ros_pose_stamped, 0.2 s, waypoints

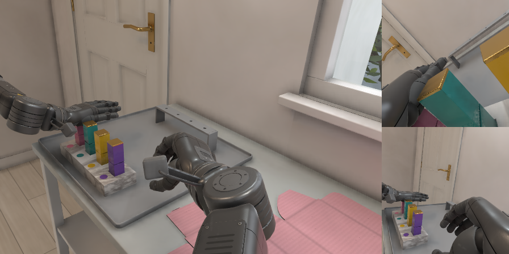R 429 -185 159, -8 71 -70, 66 57 50, 36, tips 15 21 124, 21 72 125, 4 72 125, -12 73 122, -28 75 109. L 505 195 43, 45 15 -88, -86 -22 -47, 29, tips 57 -103 74, 26 -141 100, 4 -154 102, -17 -145 97, -40 -123 85. Base. Camera 149 -551 472, 62 65 -44, 74 -68 5
right_pose: {position: {x: 0.4293, y: -0.1850, z: 0.1592}, orientation: {x: -0.309, y: -0.869, z: -0.348, w: 0.172}}
right_gripper: {position: 0.0365}
right_thumb: {thumb_x: 0.0150, thumb_y: 0.0209, thumb_z: 0.1245}
right_index: {index_x: 0.0210, index_y: 0.0724, index_z: 0.1254}
right_middle: {middle_x: 0.0041, middle_y: 0.0723, middle_z: 0.1254}
right_ring: {ring_x: -0.0124, ring_y: 0.0730, ring_z: 0.1217}
right_little: {little_x: -0.0276, little_y: 0.0748, little_z: 0.1094}
left_pose: {position: {x: 0.5054, y: 0.1953, z: 0.0429}, orientation: {x: -0.769, y: 0.592, z: -0.137, w: 0.200}}
left_gripper: {position: 0.0291}
left_thumb: {thumb_x: 0.0574, thumb_y: -0.1032, thumb_z: 0.0742}
left_index: {index_x: 0.0260, index_y: -0.1410, index_z: 0.1002}
left_middle: {middle_x: 0.0040, middle_y: -0.1536, middle_z: 0.1018}
left_ring: {ring_x: -0.0173, ring_y: -0.1447, ring_z: 0.0971}
left_little: {little_x: -0.0398, little_y: -0.1227, little_z: 0.0853}
base: {forward: 0.0000, left: 0.0000, turn_left: 0.000}

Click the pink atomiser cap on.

right_pose: {position: {x: 0.4295, y: -0.1851, z: 0.1590}, orientation: {x: -0.313, y: -0.867, z: -0.348, w: 0.171}}
right_gripper: {position: 0.0366}
right_thumb: {thumb_x: 0.0151, thumb_y: 0.0205, thumb_z: 0.1245}
right_index: {index_x: 0.0209, index_y: 0.0719, index_z: 0.1257}
right_middle: {middle_x: 0.0041, middle_y: 0.0714, middle_z: 0.1244}
right_ring: {ring_x: -0.0125, ring_y: 0.0726, ring_z: 0.1217}
right_little: {little_x: -0.0275, little_y: 0.0751, little_z: 0.1094}
left_pose: {position: {x: 0.5049, y: 0.1953, z: 0.0258}, orientation: {x: -0.768, y: 0.594, z: -0.136, w: 0.198}}
left_gripper: {position: 0.0281}
left_thumb: {thumb_x: 0.0560, thumb_y: -0.1041, thumb_z: 0.0746}
left_index: {index_x: 0.0267, index_y: -0.1443, index_z: 0.0963}
left_middle: {middle_x: 0.0040, middle_y: -0.1534, middle_z: 0.1021}
left_ring: {ring_x: -0.0172, ring_y: -0.1445, ring_z: 0.0977}
left_little: {little_x: -0.0399, little_y: -0.1232, little_z: 0.0849}
base: {forward: -0.0002, left: 0.0004, turn_left: 0.000}
